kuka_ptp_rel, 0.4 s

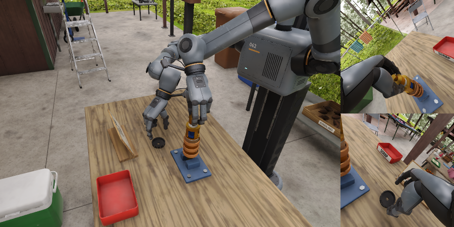R joints 58 48 -51 88 -126 65 -136, 630 -62 69, -3 10 -99, 99 13 -2, 45, tips 17 4 124, 27 88 125, 6 44 75, -13 41 66. L joints 137 33 -129 98 117 -80 136, 582 100 219, -1 1 -100, -31 -95 0, 23, tips 18 -27 123, 25 -68 125, 6 -65 124, -13 -41 58. Torso joints 602. Base. Camera 947 519 625, -45 -68 -58, -84 54 1

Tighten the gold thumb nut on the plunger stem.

R: PTP_REL {A1 -0.17, A2 0.26, A3 0.07, A4 0.28, A5 0.05, A6 -0.11, A7 0.03}
R: GRIP(45.0)
L: PTP_REL {A1 -2.63, A2 21.29, A3 1.94, A4 19.49, A5 -30.85, A6 19.33, A7 -27.34}
L: GRIP(7.5)
L: SET_thumb({thumb_x -0.1, thumb_y -6.5, thumb_z -1.8})
L: SET_index({index_x 0.0, index_y 3.3, index_z -0.8})
L: SET_middle({middle_x 0.0, middle_y 2.8, middle_z -0.1})
L: SET_ring({ring_x -0.2, ring_y -1.0, ring_z -1.0})
SET_base({forward 0.1, left 0.0, turn_left 0.04})
